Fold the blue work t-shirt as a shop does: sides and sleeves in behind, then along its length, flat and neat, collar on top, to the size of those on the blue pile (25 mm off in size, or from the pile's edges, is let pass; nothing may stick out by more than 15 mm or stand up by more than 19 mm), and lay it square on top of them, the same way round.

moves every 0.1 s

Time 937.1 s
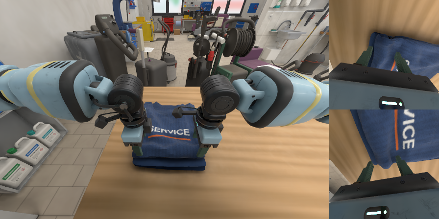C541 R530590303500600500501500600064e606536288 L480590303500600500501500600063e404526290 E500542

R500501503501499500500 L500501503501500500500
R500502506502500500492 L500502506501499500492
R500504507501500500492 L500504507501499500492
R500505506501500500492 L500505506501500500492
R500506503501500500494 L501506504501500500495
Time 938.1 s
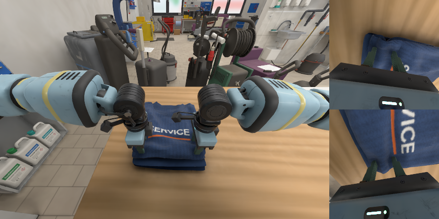C541 R530597306500600502500498600042e606539288 L480597306500600502500498600042e405530291 E500542

R500511500 L500511500
R500509500 L500510500501500500500
R500506500 L500506500
hold
hold
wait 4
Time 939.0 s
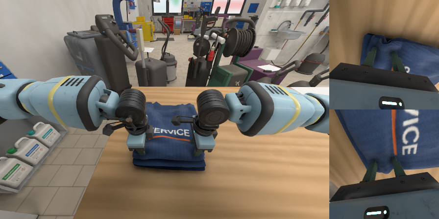C541 R530600306500600503500497600042e606541288 L480600306500600503500497600042e405532291 E500542

R501503500 L500503501
hold
R500503500 L499503500
R500503500 L499503500
R500504500
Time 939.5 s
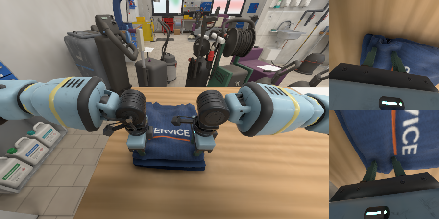C541 R530601306500600503500497600042e606542288 L480601306500600503500497600042e405532292 E500542

L500503501
L500504501
R500504500
L499503500
L499504500
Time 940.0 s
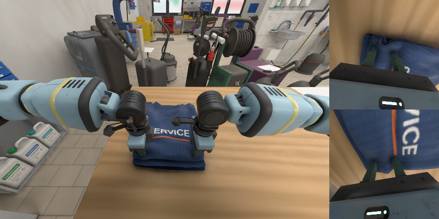C541 R530601306500600503500497600042e606542288 L480602306500600503500497600042e405532292 E500542

R501504500
hold
L499504500
hold
R500504500
R501505500 L499504501
hold
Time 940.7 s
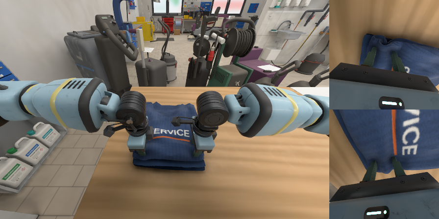C541 R530601306500600503500497600042e606542288 L480602306500600503500497600042e405533292 E500542

L500504500
hold
L499504500
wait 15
R500504500
hold
hold
hold
hold
hold
R501504499499500499517 L499504500499500500516
R501504496 L499504497
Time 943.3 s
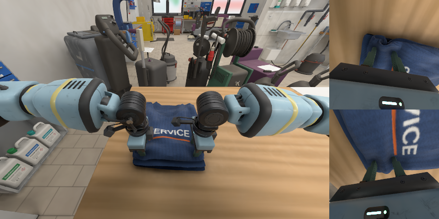C541 R530601306500600503500497600042e606542288 L480602306500600503500497600043e405533292 E500542

R500504494 L499504494
R501504494500500500500 L500504495
L500503497
hold
R500503500 L499503500
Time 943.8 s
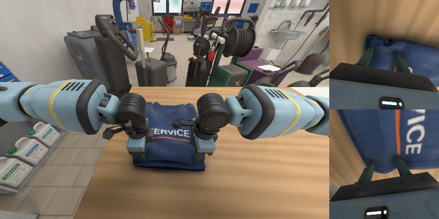C541 R530602304500600503500497600059e606542288 L480602304500600503500497600058e405533292 E500542

hold
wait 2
R500497499 L499496500
R500491499499501500500 L499488500499500501500
R500485500 L499482500
R500480501 L500478500499500500500
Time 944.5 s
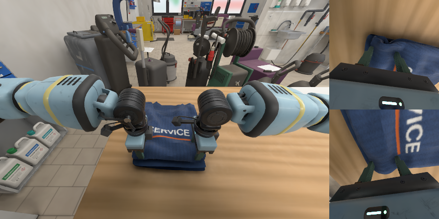C541 R530598304500600502501498600059e606541288 L480598304499600503500497600058e405531291 E500542

R500476501499500500500 L500476501498500500500
R500475501 L500475502
R500475503 L500475503
R500475505 L500475505
R500476507499500500500 L500476507499500500500
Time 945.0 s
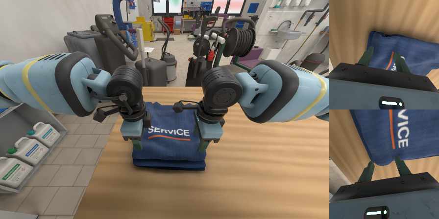C541 R530585305500600501501499600059e606535288 L480584306499600501500499600058e404525290 E500542

R500478508 L501479507
R500482507e496488500 L500482507e503496500
R500486506 L500486506e502491498
R500492503 L500492503
L500497501
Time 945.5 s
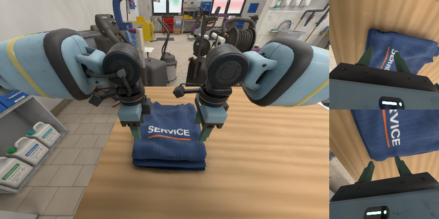C541 R530575308500600500501500600059e605529287 L480575309500600500500500600058e405520289 E500542

hold
hold
hold
R502500507499500499500 L503500506
R505500514 L505500513
R508500519 L507500518
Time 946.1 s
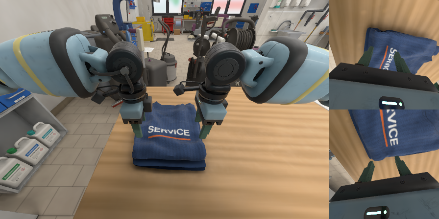C541 R531575311501600499501501600059e604530288 L481575311500600500500500600058e407520290 E500542

R509500522 L509500521
R510499524 L510499523500500499500
R510499525 L510499525
R510499526 L510499526500500500500
R510499525e497497501 L510499525
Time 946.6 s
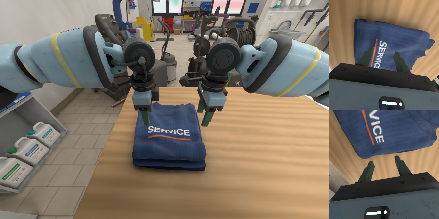C541 R536575324501600499501501600059e604531288 L486575324500600500500500600058e415522293 E500542

R510499524 L510499524
R510498523 L509499522
R508499519 L508499519
R506499515 L506499516
R503500509 L503500509500500500500
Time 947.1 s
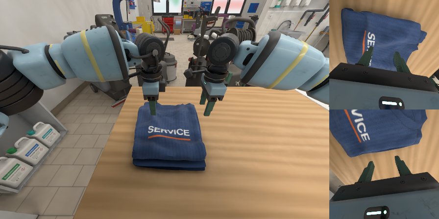C541 R541574335500600499501501600059e602531289 L491574335500600500500500600058e425523295 E500542

R501500503
hold
hold
R497501504501500500500 L496502504
R492503507501499501500 L492503508501500500500
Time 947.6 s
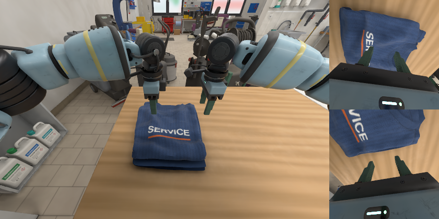C541 R540574337500600500501500600059e601531290 L490574337500600500501500600058e425524296 E500542

R489505509 L489505510
R488506511 L488507511
R488509512 L487509511
R488510512 L487509511
R488511511 L487511512
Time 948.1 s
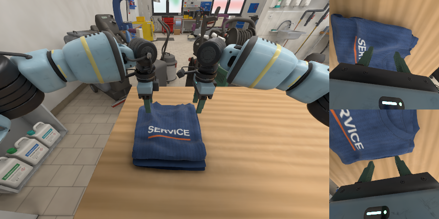C541 R534578342500600500500500600059e594533293 L484578342500600500501500600058e422526296 E500542

R487512511501500500500 L488513511
R488514511 L489514510
R490515510 L490514509
R491516509 L491516509
R492517508e490505503 L491517509
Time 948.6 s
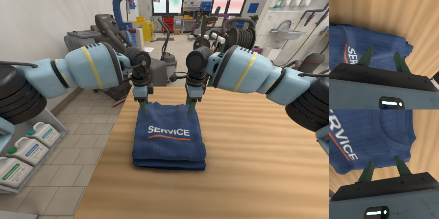C541 R528586348500600500500500600059e586537296 L478586348500600500501500600058e421531296 E500542

R493518506 L493518506e499505501
R495517504 L495519504
R497517502 L498517502
R500516501 L499516500
R500514500 L500514500
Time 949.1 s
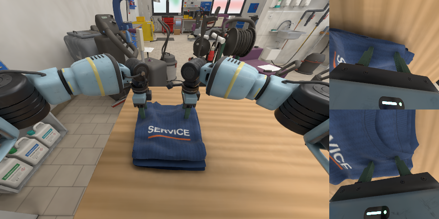C541 R526595350500600500500500600059e583541297 L476595350500600500501500600058e420535297 E500542

R500512500 L499512500
R500508500 L499507500
hold
hold
hold
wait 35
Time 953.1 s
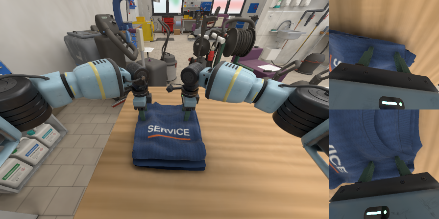C541 R526599350500600501500499600059e583543297 L476599350500600500501500600058e420537297 E500542

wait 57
R500499500 L501500500
R501499500499501499500 L502499500
R502499500 L502499501
R503499500 L502499501
R503499500 L503499500
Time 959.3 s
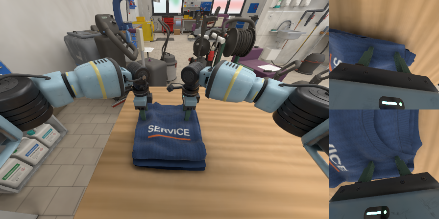C541 R527598350500600500501500600059e583542297 L477598350500600500501500600058e421536297 E500542

R503500500 L504500500
R503500500 L504500500
R504500500 L504500500
R504500500 L504500500
R503500500 L504500500
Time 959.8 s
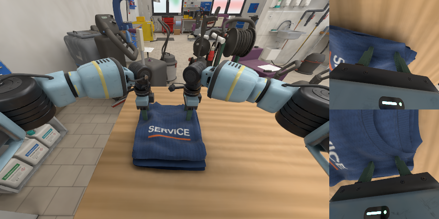C541 R528598350500600500501500600059e585542297 L479598350500600500501500600058e422536297 E500542

R503501500
L502501500
R502500500
R501500500 L501500500
hold
hold
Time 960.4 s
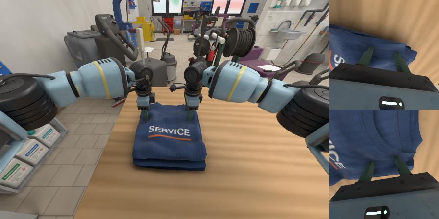C541 R529598350500600500501500600059e585542297 L479598350500600500501500600058e423536297 E500542

hold
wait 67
R500493500 L500495500499498501500
R500486500 L500490500499496501500
R501483500 L501486500500495500500
R501484499 L501486499500494500500
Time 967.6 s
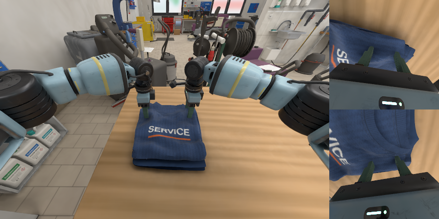C541 R529592350500600500501500600059e585540296 L479593350500600500495500600058e424535297 E500542

R504488500501500501500 L501488499500493500500
R506494500 L503490498500492500500
R511500500500500500500e509498497 L509493496500494500500
R512504500e510498496 L514498494500496500500
R509512500 L518503491
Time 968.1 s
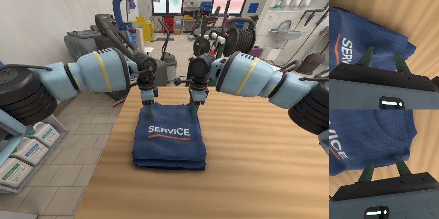C541 R534591350500600501501499600059e589538295 L484590348499600500484500599058e425532297 E500542

R504519500 L519508491500499500500
R500520500 L513517494
R500517500 L504524498
R499514500 L500523500
R500512500 L500519500
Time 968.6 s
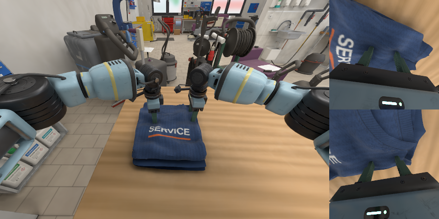C541 R534600350500600500501500600059e590543295 L488599346500600500483500599058e428536298 E500542

R500508500 L500511500
hold
hold
R500502500
L499503500
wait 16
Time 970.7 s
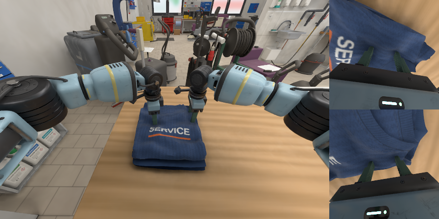C541 R534601350500600501501499600059e590544295 L488601346500600500483500599058e428538298 E500542

R500493500 L499494500500501500500
R500483500 L499486500500502500500
R500477499 L500481500500503500500
R500478499 L500480500500503500500
R500483498e501490499 L500482499500504500500
